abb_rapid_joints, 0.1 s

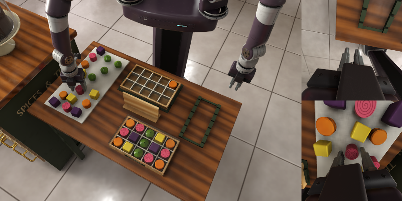R joints 26 68 -3 100 1 15 -40, 429 -364 42, 0 0 -100, 23 -97 0, 49. L joints 36 17 53 102 1 8 -52, 291 353 113, 1 0 -100, -26 -97 0, 16. Torso joints 780. Base. Camera 952 122 939, -51 -12 -85, -24 97 0
T_ROB_R: MoveAbsJ [25.6,67.7,-2.8,100.5,1.1,14.7,-39.7], vmax, fine, tool0;
T_ROB_R: g_MoveTo 48.8;
T_ROB_L: MoveAbsJ [35.7,16.6,52.6,102.1,1.2,8.2,-51.8], vmax, fine, tool0;
T_ROB_L: g_MoveTo 16.3;
Set_torso [780.0];
Set_base [0.0,0.0,0.0];

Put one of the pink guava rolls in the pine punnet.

T_ROB_R: MoveAbsJ [25.6,67.9,-2.8,100.3,1.0,14.7,-39.7], vmax, fine, tool0;
T_ROB_R: g_MoveTo 34.8;
T_ROB_L: MoveAbsJ [35.7,16.6,52.6,102.1,1.2,8.2,-51.7], vmax, fine, tool0;
Set_base [-0.1,0.0,0.0];
